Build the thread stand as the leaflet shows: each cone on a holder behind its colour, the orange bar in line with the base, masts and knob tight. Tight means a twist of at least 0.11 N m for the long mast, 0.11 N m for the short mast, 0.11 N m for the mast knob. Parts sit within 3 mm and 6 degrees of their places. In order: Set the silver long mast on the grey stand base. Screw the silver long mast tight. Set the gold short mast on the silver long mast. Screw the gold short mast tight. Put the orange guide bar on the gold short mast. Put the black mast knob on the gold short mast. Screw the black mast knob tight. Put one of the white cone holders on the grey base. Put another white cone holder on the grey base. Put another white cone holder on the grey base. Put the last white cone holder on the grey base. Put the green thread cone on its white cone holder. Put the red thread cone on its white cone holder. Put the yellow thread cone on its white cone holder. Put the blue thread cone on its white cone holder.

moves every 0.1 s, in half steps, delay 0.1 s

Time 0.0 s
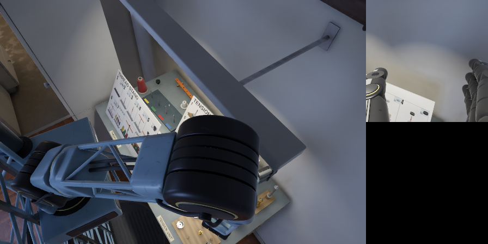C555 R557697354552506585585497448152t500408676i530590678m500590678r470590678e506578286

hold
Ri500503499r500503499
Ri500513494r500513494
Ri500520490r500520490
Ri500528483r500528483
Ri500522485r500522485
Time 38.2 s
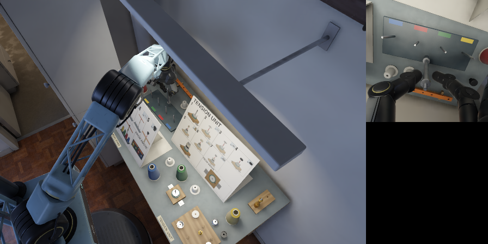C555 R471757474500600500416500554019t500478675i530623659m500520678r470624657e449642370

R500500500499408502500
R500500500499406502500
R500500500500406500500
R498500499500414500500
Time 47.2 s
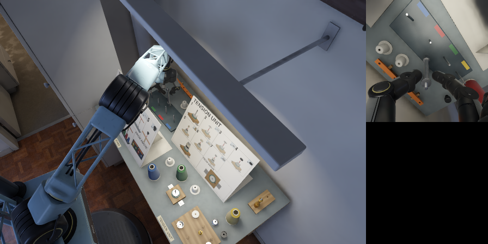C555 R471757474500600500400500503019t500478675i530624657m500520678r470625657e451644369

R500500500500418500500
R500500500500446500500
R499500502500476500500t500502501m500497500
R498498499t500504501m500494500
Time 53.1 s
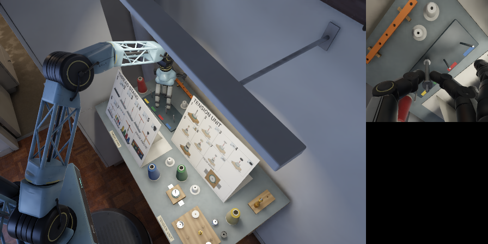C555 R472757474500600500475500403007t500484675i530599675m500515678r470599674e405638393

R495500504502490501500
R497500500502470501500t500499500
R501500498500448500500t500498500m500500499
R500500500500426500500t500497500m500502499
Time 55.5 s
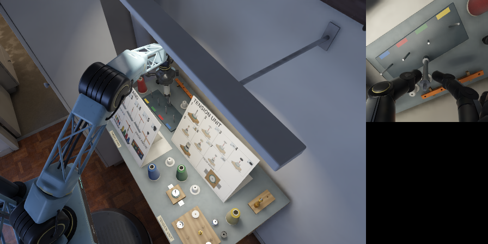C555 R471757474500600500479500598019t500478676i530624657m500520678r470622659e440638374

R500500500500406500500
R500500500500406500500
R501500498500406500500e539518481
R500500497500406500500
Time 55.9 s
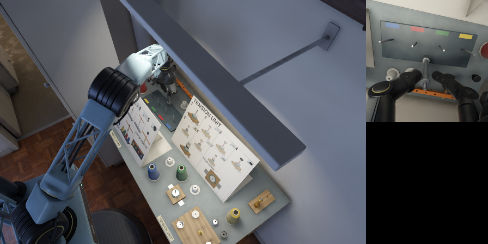C555 R471757474500600500421500561019t500478676i530624657m500520678r470622659e447641371

R501500498500408500500
R499500502500426500500
R499502502499458502500
R500500500499484502500t500503500m500496500r500502498
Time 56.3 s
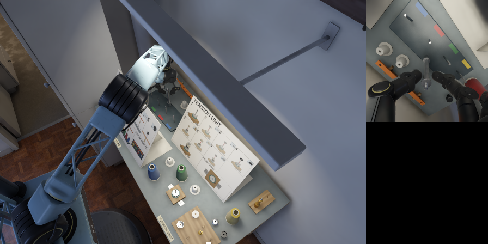C555 R471757474500600500400500510019t500478676i530624657m500520678r470622659e452644369

R501498498500498500500t500504500m500495500
R498498499500504500500t500504500m500495500
R498500499500506500500t500504501m500496500r500503497
R500500500500524500500t500501500m500497499r500503497
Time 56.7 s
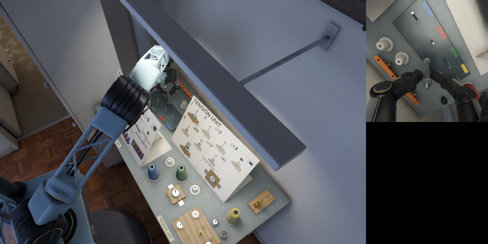C555 R471757474500600500400500503012t500481676i530624657m500516678r470621660e452644369

R500500500500560500500t500505498i500496504m500491496r500501499
R500500500500584500500t500508496i500493506m500486494r500497503
R500498500500592500500t500507497i500493506m500488495r500493505
R500498500501594498500t500508497i500492506r500492506
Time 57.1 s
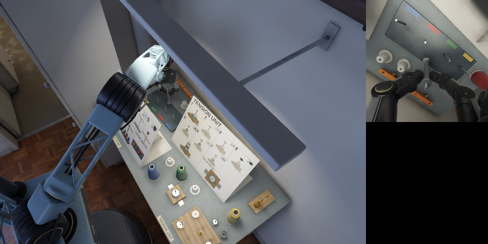C555 R471757474500600500408500540007t500482676i530622660m500513677r470620662e449642370

R498498499501594498500t500509497i500492506m500489496r500492506
R498498499500592500500i500492506r500492505
R498498499500592500500i500492505r500492505
R497498500500592500500t500508497i500492505r500495503
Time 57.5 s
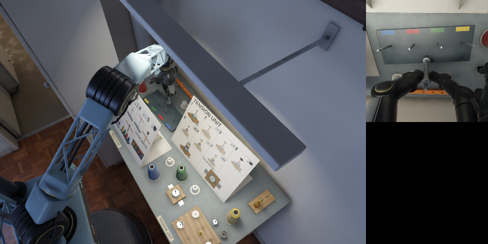C555 R472757474500600500454500589007t500482675i530612667m500512677r470610669e442639374

R497498500500594500500t500507497i500493504m500490496r500494503
R497498500500594500500i500493504m500491496
R497498500500592500500i500494503r500495503
R496498502500592500500i500495503m500492497r500495502
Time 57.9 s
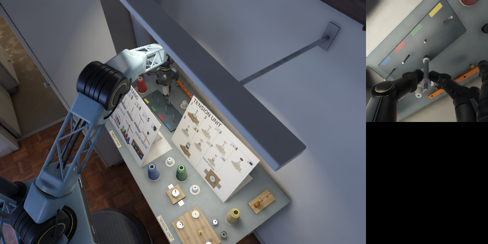C555 R472757474500600500530500595007t500482676i530602673m500512677r470601673e433636378

R496498502500592500500i500496502
R496498502501594498500i500496501e473494513
R498498503501596498500i500498500r500497501
R498498503502578501500i500498501
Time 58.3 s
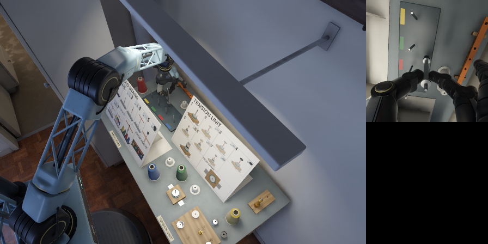C555 R472757474500600500584500554007t500482675i530596676m500513678r470597675e427635381

R498498503502546501500
R498498503500518500500
hold
R498498503500500500500
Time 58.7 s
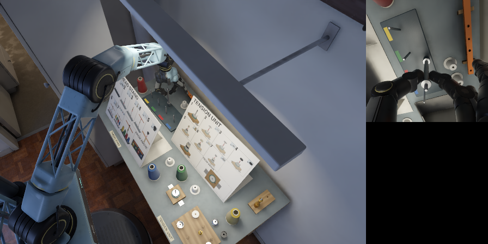C555 R471757474500600500596500526007t500482675i530596676m500513678r470595676e425635382

hold
hold
R499498502500524500500t500512495i500503498m500483492r500503499
R499498502500552500500t500518492m500473486
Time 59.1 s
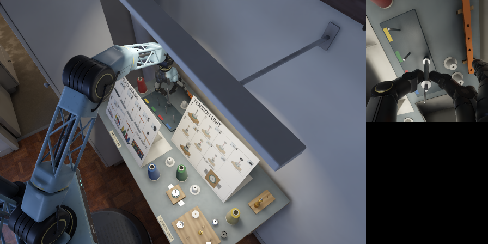C555 R471757474500600500597500526007t500482675i530595676m500513678r470595676e425635382

R499498502500564500500t500520491i500501499m500471485r500501499
R499498502500564500500i500499500r500499500
R499498502501564498500i500498501m500471484r500498501
R499498502501560498500i500498501
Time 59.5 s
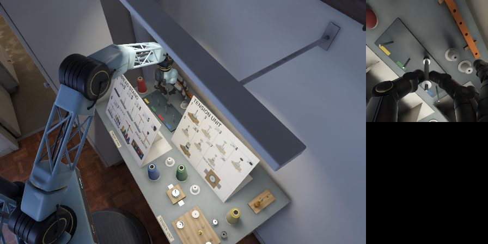C555 R471757474500600499598500478005t500484675i530596675m500513678r470596675e420635385

R499498502500546500500
R499498502500528500500
R500496503500512500500
hold
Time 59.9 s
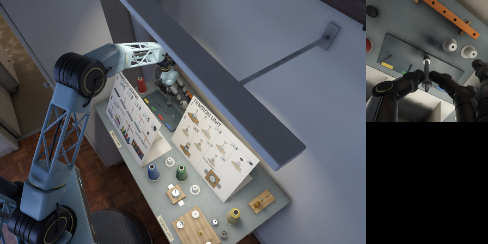C555 R471757474500600500587499450005t500484675i530595676m500513678r470595676e417635386

hold
R499498502502510501500
R499498502502524501500
R499496502500530500500
